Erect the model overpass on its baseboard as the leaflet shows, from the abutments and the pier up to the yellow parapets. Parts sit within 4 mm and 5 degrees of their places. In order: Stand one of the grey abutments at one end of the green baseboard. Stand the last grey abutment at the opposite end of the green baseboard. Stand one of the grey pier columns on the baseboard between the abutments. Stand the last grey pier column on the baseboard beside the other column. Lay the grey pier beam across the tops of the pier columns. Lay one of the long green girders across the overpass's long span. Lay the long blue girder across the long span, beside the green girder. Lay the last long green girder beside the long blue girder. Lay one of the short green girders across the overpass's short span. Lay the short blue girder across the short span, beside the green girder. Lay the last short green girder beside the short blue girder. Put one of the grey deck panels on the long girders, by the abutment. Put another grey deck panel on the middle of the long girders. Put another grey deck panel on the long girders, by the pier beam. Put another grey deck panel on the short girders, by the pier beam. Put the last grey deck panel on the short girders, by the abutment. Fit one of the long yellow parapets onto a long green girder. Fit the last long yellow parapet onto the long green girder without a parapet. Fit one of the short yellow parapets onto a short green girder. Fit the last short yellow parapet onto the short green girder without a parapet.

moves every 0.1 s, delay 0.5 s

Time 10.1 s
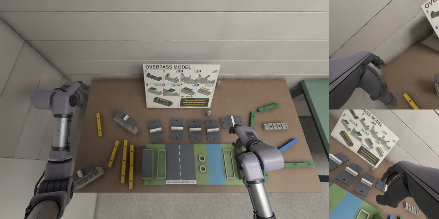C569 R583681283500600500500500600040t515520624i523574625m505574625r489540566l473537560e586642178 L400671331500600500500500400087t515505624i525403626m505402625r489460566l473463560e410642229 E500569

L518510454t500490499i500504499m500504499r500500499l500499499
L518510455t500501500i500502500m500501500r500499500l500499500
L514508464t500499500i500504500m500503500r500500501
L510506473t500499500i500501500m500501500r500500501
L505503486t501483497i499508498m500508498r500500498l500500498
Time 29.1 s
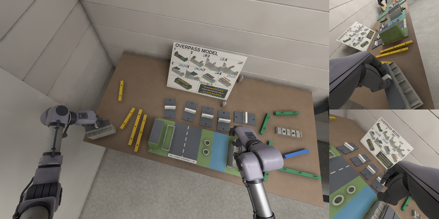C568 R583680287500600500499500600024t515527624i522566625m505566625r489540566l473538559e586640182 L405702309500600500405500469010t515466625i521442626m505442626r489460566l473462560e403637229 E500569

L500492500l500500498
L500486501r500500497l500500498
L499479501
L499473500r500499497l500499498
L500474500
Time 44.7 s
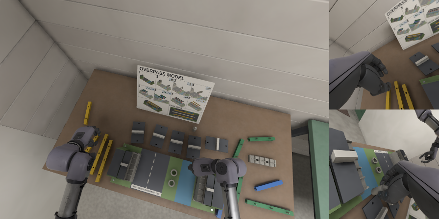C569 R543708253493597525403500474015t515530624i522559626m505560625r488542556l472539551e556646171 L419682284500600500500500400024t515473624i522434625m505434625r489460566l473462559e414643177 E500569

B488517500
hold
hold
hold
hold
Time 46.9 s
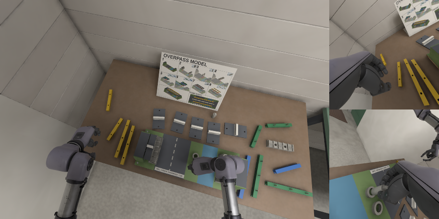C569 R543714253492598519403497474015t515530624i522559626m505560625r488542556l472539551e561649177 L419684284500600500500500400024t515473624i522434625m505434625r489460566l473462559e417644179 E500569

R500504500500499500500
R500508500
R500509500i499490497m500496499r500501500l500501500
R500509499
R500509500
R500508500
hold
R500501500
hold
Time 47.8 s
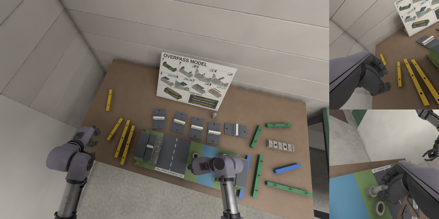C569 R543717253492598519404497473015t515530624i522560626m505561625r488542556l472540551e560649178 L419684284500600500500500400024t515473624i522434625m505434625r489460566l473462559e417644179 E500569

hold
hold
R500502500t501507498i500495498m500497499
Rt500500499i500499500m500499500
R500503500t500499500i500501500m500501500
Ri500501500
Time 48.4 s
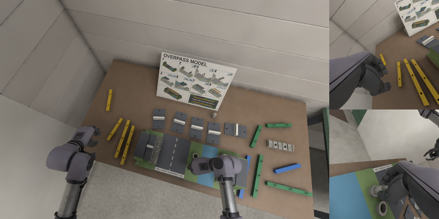C569 R543719253492598519404497473015t515530624i522559626m505560625r488543556l472540551e560649179 L419684284500600500500500400024t515473624i522434625m505434625r489460566l473462559e417644179 E500569

Rt500499500i500501500m500502500
R500499500i500501500m500502500
Rt500495500i501505500m500506500
R500497500t500492500i501512499m500509500r500498504l500499504
R500490500t500490500i501513499m500511500r500499505l501497505
R501482502t500494500r500499505l501498506
R504474509499505499500i500504500r500499506l500499504
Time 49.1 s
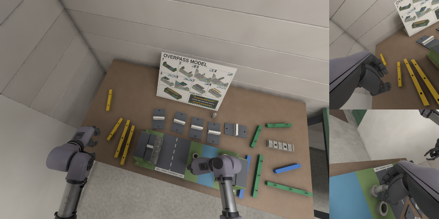C569 R543720253492598519404497473019t515528624i522561626m505562625r488543556l472540551e560649179 L419684284500600500500500400024t515473624i522434625m505434625r489460566l473462559e417644179 E500569

R509471519498510499500t500500501l500500503
R516480532497513499500r500499504l500500502
R521492543497516499500t500501500
R523498548497517500500
R522499547497517500500
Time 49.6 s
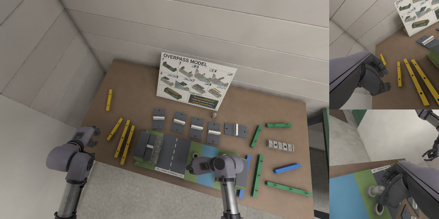C569 R543714254492598519403497474041t515518624i523575625m505574625r488541561l473538557e560649178 L419684284500600500500500400024t515473624i522434625m505434625r489460566l473462559e417644179 E500569

R523499547497517499500
R523499547498517500500
R523499547498518500500
R523499547497518500500
R523499548497517500500
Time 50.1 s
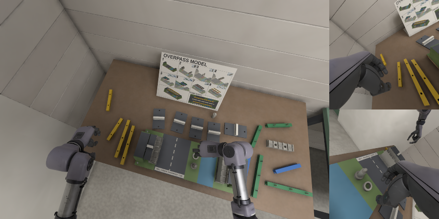C569 R553707274498599514400498501041t515519624i523575625m505575625r489540566l473538559e571651189 L419684284500600500500500400024t515473624i522434625m505434625r489460566l473462559e417644179 E500569

R523499547498517500500
R523500547498518500500
R523501546497517501500
R523502546497517501500
R522504544498516501500
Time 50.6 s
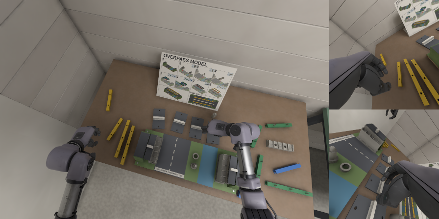C569 R565707299501600508406499533041t515519624i523575625m505575625r489540566l473538559e579651209 L419684284500600500500500400024t515473624i522434625m505434625r489460566l473462559e417644179 E500569

R516510533499513500500
R509513519499510500500
R503511508500506500500
hold
hold
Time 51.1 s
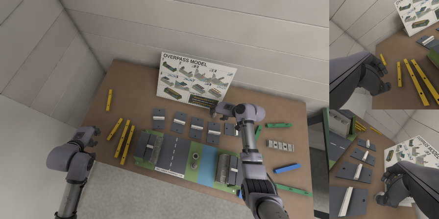C569 R578707324501600501421500561041t515519624i523575625m505575625r489540566l473538559e581647231 L419684284500600500500500400024t515473624i522434625m505434625r489460566l473462559e417644179 E500569

hold
hold
R498506497t500501500i500499500m500498500
R495512494t500504500i500496500m500495500
R494518493i500496500
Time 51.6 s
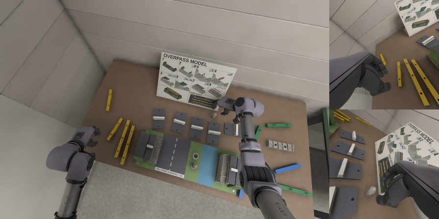C569 R582711332500600500429500571041t515519624i523575625m505575625r489540566l473538559e580644241 L419684284500600500500500400024t515473624i522434625m505434625r489460566l473462559e417644179 E500569

R496522494t500504500i500496500m500495500
R498520497500500500500t500504500i500496500m500495500
R499515499i500496500m500495500
R500508500t500504500i500496500m500495500
Rt500504500i500496500m500495500
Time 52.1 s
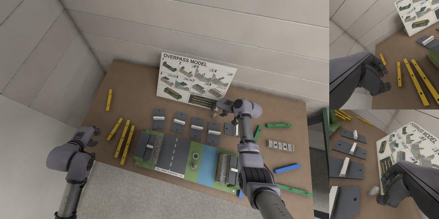C569 R581714330500600500429500571038t515520624i523574625m505573625r489540566l473538559e579645240 L419684284500600500500500400024t515473624i522434625m505434625r489460566l473462559e417644179 E500569

Rt500504500i500496500m500495500
Rt500504500i500496500m500495500
R500500500t500504500i500495500m500495500
Rt500499500i500495500m500499500
R500499500i500495500
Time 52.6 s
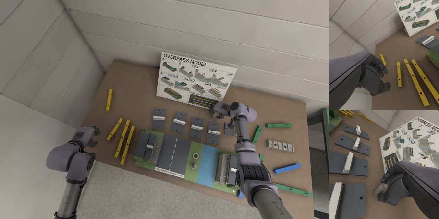C569 R579723329500600500429500571024t515526624i522567625m505564625r489540566l473538559e577644242 L419684284500600500500500400024t515473624i522434625m505434625r489460566l473462559e417644179 E500569

R500497500t500505499i500499500m500497499
R499488499500498500500t501512497i500498499m500495498r500500498l500500499
R497479495500496500500i500499499r500500497l500500497
R490477481500492500500i500497499m500495498
R482482465499488500500t501511497i500495498m500494497r500500497
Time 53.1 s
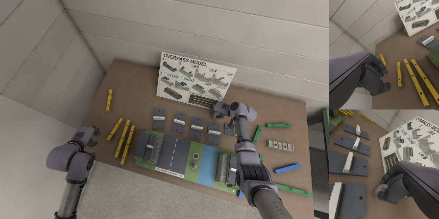C569 R579723329500600500429500571017t515528625i522561626m505560626r489540566l473538559e577644242 L419684284500600500500500400024t515473624i522434625m505434625r489460566l473462559e417644179 E500569

R476489455499486500500t501512497i500494498m500493497r500500497l500500498
R474494452500485501500t501513497i499493498m500492497l500500498
R473497451500485501500t501514496r500500497l500500498
R474497452499485501500l500501498
R474497452499485501500r500501497l500501498
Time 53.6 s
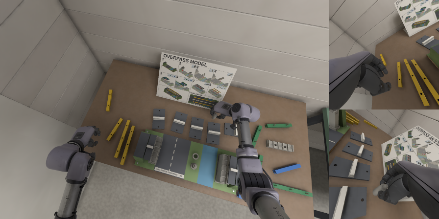C569 R576713323501600500423500564015t515531624i522562626m505560626r489540563l473538556e578645236 L418682284500600500500500400024t515473624i522434625m505434625r489460566l473462559e416643179 E500569

R474497451499485501500m500492496l500501498
R474497451499486500500
R474498452499486500500r500501498l500501498
R475501454499486501500
R478504459499487501500
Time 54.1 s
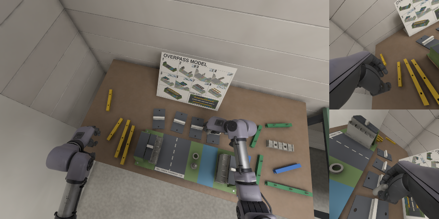C569 R563711298501600501409501542014t515531624i522561625m505559626r489540559l473538554e576652214 L419684284500600500500500400024t515473624i522434625m505434625r489460566l473462559e417644179 E500569

R484508471499490501500
R491511485499493500500
R497508496
R499503499
hold
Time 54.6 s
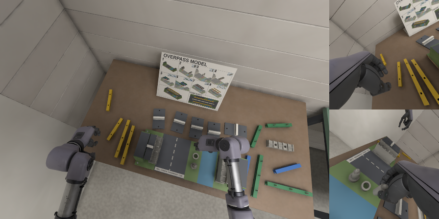C569 R550710273501600500401501517014t515531624i522561625m505559625r488542556l472540551e567653195 L419684284500600500500500400024t515473624i522434625m505434625r489460566l473462559e417644179 E500569

hold
hold
hold
hold
R500504501502500502500
R499508501503500503500
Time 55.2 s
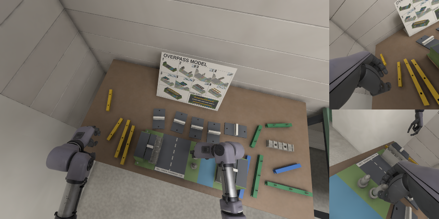C569 R547713267501600500400501509014t515531624i522561625m505559625r488542556l472540551e561652190 L419684284500600500500500400024t515473624i522434625m505434625r489460566l473462559e417644179 E500569

R500509500
R499508500
R499507501
R499506500
R500506500
R500506500
R500504500
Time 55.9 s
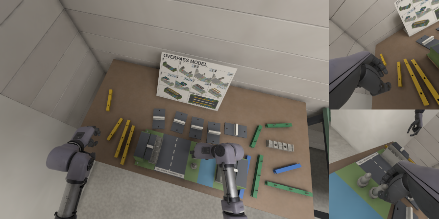C569 R547716267498600502400498509014t515531624i522561625m505559625r488542556l472540551e563652190 L419684284500600500500500400024t515473624i522434625m505434625r489460566l473462559e417644179 E500569

hold
hold
hold
hold
R500501500t500507499i500497499m500496499
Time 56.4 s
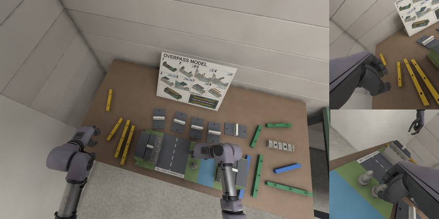C569 R546720267498600502400498509014t515531624i522561625m505559625r488542556l472540551e562652191 L419684284500600500500500400024t515473624i522434625m505434625r489460566l473462559e417644179 E500569

R500502500t501500500i500499500m500499500
R500502500t500499500i500501500m500501500
Ri500501500
Rt500500499i500501500m500501500
Rt500499500i500502500m500502500
R500499500t500495500i501506500m500506500r500500501
R500497500t500491500i501509499m500512499r500499505l500499504
R500489500t500489500i501510500m500513500l501498505
R502479500500501500500t500489500i501511500m500512500r500499505l501498506
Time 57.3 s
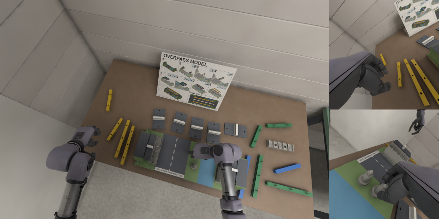C569 R546720267498600502400498509018t515529624i522563626m505560626r488542556l472540551e562652191 L419684284500600500500500400024t515473624i522434625m505434625r489460566l473462559e417644179 E500569

R511473504500506500500t500489500i501511500m500511500r500499505l500499505
R521473508500512500500t500491500i501509500m500509500r500499505
R533481512500517500500t500495500l500500502
R539492515500519501500r500500502l500500501
R544497517500520500500i500501500
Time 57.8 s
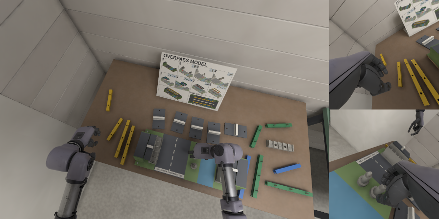C569 R546717267498600502400498509038t515519624i523572625m505573625r488541560l473538555e562652190 L419684284500600500500500400024t515473624i522434625m505434625r489460566l473462559e417644179 E500569

R543499516499520500500
R543499516500520500500
R544499517500520500500
R545498517500520500500
R543498516500520500500
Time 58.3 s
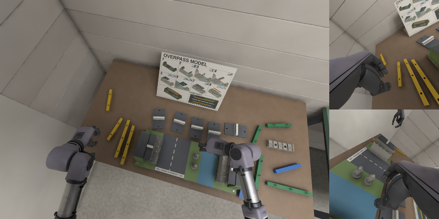C569 R562707273498600502406498535058t515510624i524583625m505583625r489540566l473537559e580648187 L419684284500600500500500400024t515473624i522434625m505434625r489460566l473462559e417644179 E500569

R543498516500520499500
R544499516500520499500
R544499517500520499500
R544498516500519499500
R544498517500520499500
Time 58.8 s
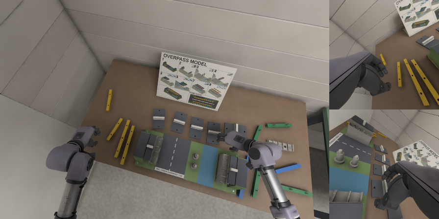C569 R585706282499600501425498567058t515510624i524583625m505583625r489540566l473538559e602639189 L419684284500600500500500400024t515473624i522434625m505434625r489460566l473462559e417644179 E500569

R543498516500520500500
R543499516500520500500
R544499516500519499500
R543499517500520499500
R543499517500520499500
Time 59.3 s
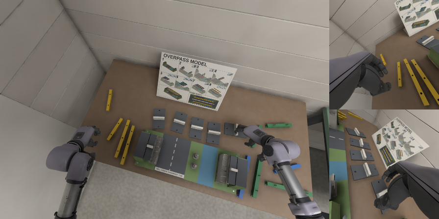C569 R608705291500600500454499589058t515510624i524583625m505583625r489540566l473538559e613632193 L419684284500600500500500400024t515473624i522434625m505434625r489460566l473462559e417644179 E500569

R542502516500519499500
R541504515500519499500
R532510512500517499500
R520514508500513499500
R508511503
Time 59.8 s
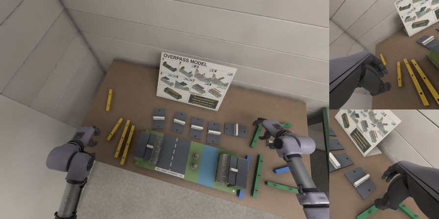C569 R631704300499600500490500600058t515510624i524583625m505583625r489540566l473538559e617630200 L419684284500600500500500400024t515473624i522434625m505434625r489460566l473462559e417644179 E500569

R502505501499502499500
R500501499
R499500500500500500500
hold
R500500500
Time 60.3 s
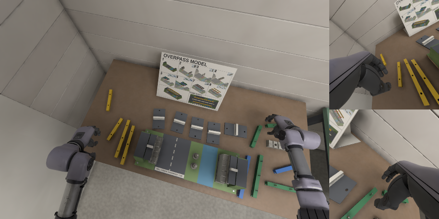C569 R648708306499600501519500598058t515510624i524583625m505583625r489540566l473538559e614633211 L419684284500600500500500400024t515473624i522434625m505434625r489460566l473462559e417644179 E500569

B500499500
B495493500
B485482500
B474470499
B466461499
B464458499
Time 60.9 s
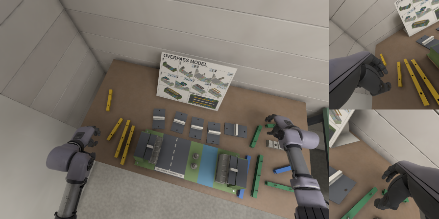C569 R648708306499600500519500598058t515510624i524583625m505583625r489540566l473538559e613634212 L419684284500600500500500400024t515473624i522434625m505434625r489460566l473462559e417644179 E500569

B467461499
B473468499
B481478499
hold
hold
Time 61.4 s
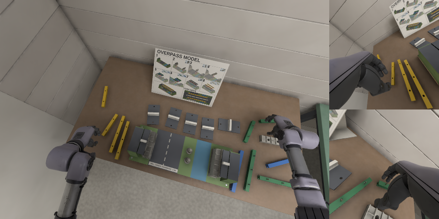C569 R652707303500600500519500598058t515510624i524583625m505583625r489540566l473538559e617632209 L423682281500600500500500400024t515473624i522434625m505434625r489460566l473462559e421643176 E500569

hold
R499513500 B499499500
R498526499
R494532501
R494528502
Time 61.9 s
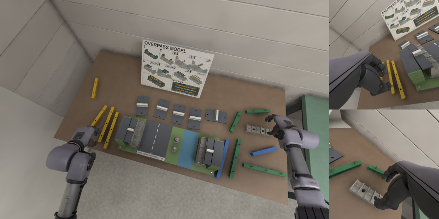C569 R652710302500600500520500598058t515510624i524583625m505583625r489540566l473538559e616636209 L423686282500600500499500400024t515473624i522434625m505434625r489460566l473462559e419646178 E500569

R497517502
hold
R501500500
hold
hold
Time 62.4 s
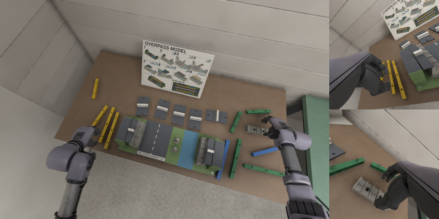C569 R650719303499600500520500598058t515510624i524583625m505583625r489540566l473538559e611639214 L422686283500600500499500400024t515473624i522434625m505434625r489460566l473462559e419646178 E500569

hold
R501506498500501499500t500502500i500498500m500498500
R503513496t500506500i500495500m500495500
R502517497
R502515499t500505500i500495500m500495500
R501513500t500504500i500495500m500495500
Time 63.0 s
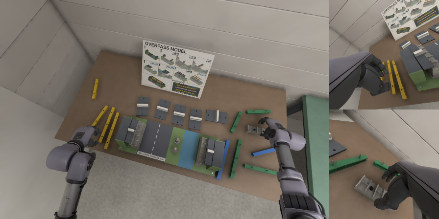C569 R650724303499600500520500598058t515510624i524583625m505583625r489540566l473538559e608640216 L422686283500600500499500400024t515473624i522434625m505434625r489460566l473462559e419646178 E500569

R500511500t500504500i500495500m500495500
R500507500t500504500i500495500m500495500
Rt500504500i500495500m500495500
Rt500504500i500495500m500495500
Rt500499500i500498500m500500499
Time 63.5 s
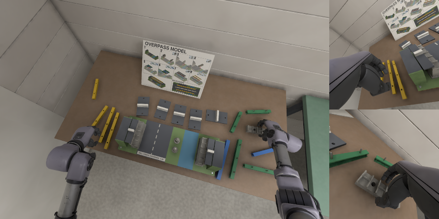C569 R651730302500600500521500598048t515515624i523578625m505578625r489540566l473538559e606641221 L422686283500600500499500400024t515473624i522434625m505434625r489460566l473462559e419646178 E500569

Rt500508499i500497499m500497499r500500499
Rt501516497i500494499m500494498r500500497l500500498
R500499500t502523495i499491498m500490497
R500497500t502521495i499490498r500500497l500500497
R500493500t502521495i499488498m500488497r500500497
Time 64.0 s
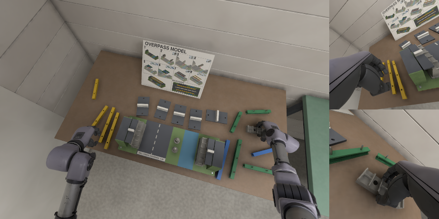C569 R651733302500600500521500598038t515519624i523572625m505572626r489540566l473538559e605641224 L422686283500600500499500400024t515473624i522434625m505434625r489460566l473462559e419646178 E500569

R500488500l500500498
R500480501i499488497r500500497l500500498
R500474500t502522494r500501497l500500498
R500476500
R500482500r500501497l500501498
R500490501
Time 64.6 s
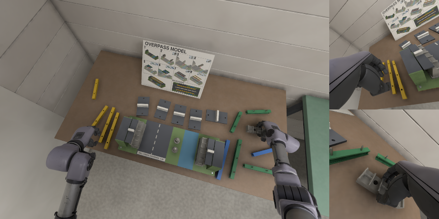C569 R651732302500600500521500598035t515521624i523571625m505571625r489540562l473538556e606641222 L422686283500600500499500400024t515473624i522434625m505434625r489460566l473462559e419646178 E500569

R500496500
Rr500501499l500501498
hold
hold
B499500500
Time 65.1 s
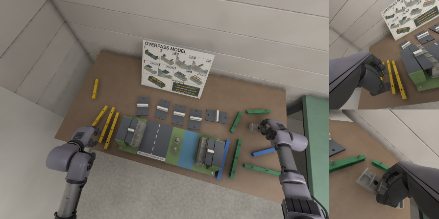C569 R651721302501600500521500598034t515521624i523570625m505571625r488541558l473538554e610640213 L422686283500600500499500400024t515473624i522434625m505434625r489460566l473462559e419646178 E500569

B493503500
B481509500
B467516500
B457521500
B450524500
B446525500
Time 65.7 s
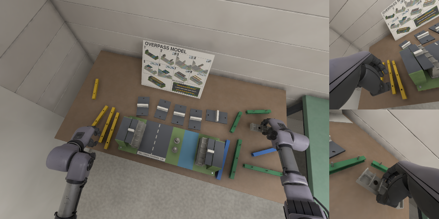C569 R651720302500600500521500598034t515521624i523571625m505571625r488542556l472539551e611639212 L422686283500600500499500400024t515473624i522434625m505434625r489460566l473462559e419646177 E500569

B447525500
B452522500
B461518500
B473513500
B487506500
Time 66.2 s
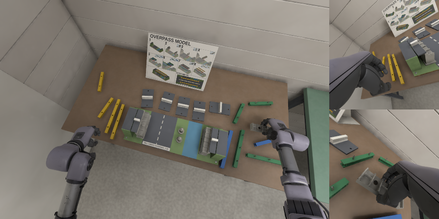C569 R646715299500600500520500598034t515521624i523571625m505571625r488542556l472539551e606635209 L418681278500600500500500400024t515473624i522434625m505434625r489460566l473462559e415642173 E500569

hold
hold
R501499501
hold
hold
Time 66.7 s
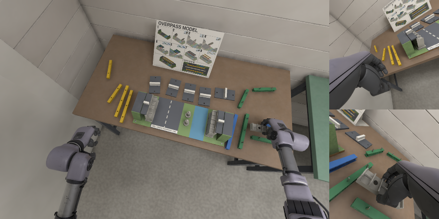C569 R643716300500600500521500598034t515521624i523570625m505571625r488542556l472539551e604635211 L415682281500600500499500400024t515473624i522434625m505434625r489460566l473462559e412642176 E500569

hold
R500487500500496500500
R499473500500492500500
R496459501500487500500
R487454503500484500500
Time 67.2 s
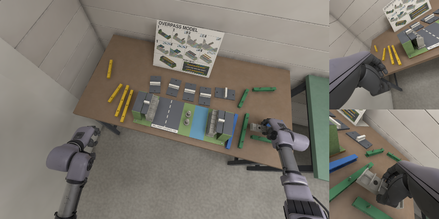C569 R646716303500600500521500598034t515521624i523571625m505571625r488542556l472539551e607635214 L418681283500600500500500400024t515473624i522434625m505434625r489460566l473462559e416642178 E500569

R472457505500482500500
R459467507500482501500
R450480508500482501500
R448489509500483500500
R445494510500482500500
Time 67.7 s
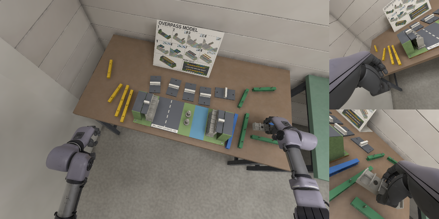C569 R645706304501600500510500600034t515521624i523571625m505571625r488542556l472539551e613630209 L418681283500600500500500400024t515473624i522434625m505434625r489460566l473462559e416642178 E500569

R444497511500482501500
R446499510500483501500
R446499510500483501500
R445499510500482500500
R445499510500482500500
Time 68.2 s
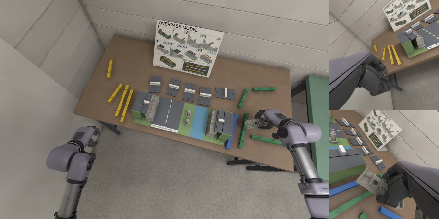C569 R624691307501600501478500598034t515521624i523570625m505571625r488542556l472539551e616628205 L418681283500600500500500400024t515473624i522434625m505434625r489460566l473462559e416642178 E500569

R445498510500483500500
R446498510500483500500
R445499510500482501500
R447500509500483501500
R446499510500483500500
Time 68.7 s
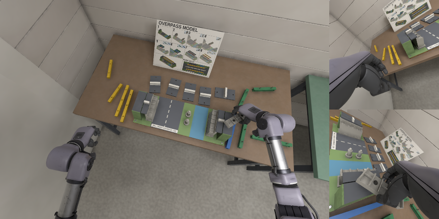C569 R595690312501600501447499585034t515521624i523571625m505571625r488542556l472539551e599640212 L418681283500600500500500400024t515473624i522434625m505434625r489460566l473462559e416642178 E500569

R446501510500483500500
R447507510500483500500
R450515509500483500500
R462527507500483500500
R476534504500485500500
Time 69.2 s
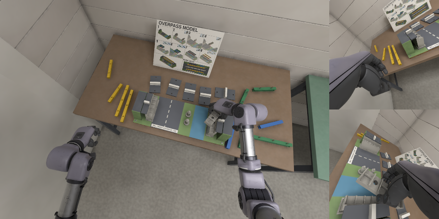C569 R566690318500600502423499564034t515521624i523571625m505571625r488542556l472539551e575648224 L418681283500600500500500400024t515473624i522434625m505434625r489460566l473462559e416642178 E500569

R489531501500489500500
R497521500500493500500
R501512500
hold
hold
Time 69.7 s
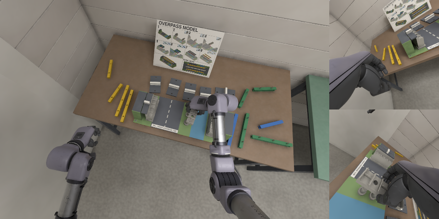C569 R539697322500600502407499536034t515521624i523571625m505571625r488542556l472539551e553646237 L418681283500600500500500400024t515473624i522434625m505434625r489460566l473462559e416642178 E500569

hold
hold
hold
hold
R500504501501499500500
